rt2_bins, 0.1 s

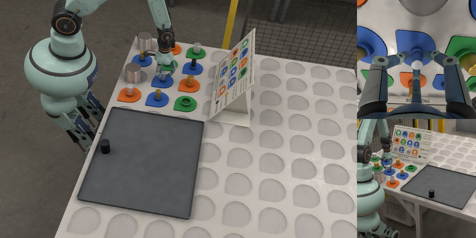R 383 110 49, 0 1 -100, 42 91 0, 36, tips 0 -26 146, 22 13 147, -22 13 147. Base. Camera 595 -1305 1292, -5 67 -74, 98 16 7

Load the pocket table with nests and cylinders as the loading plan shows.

0 124 121 134 128 128 128 190 128 128 128 128 128 128 128 128 128 128 128 128
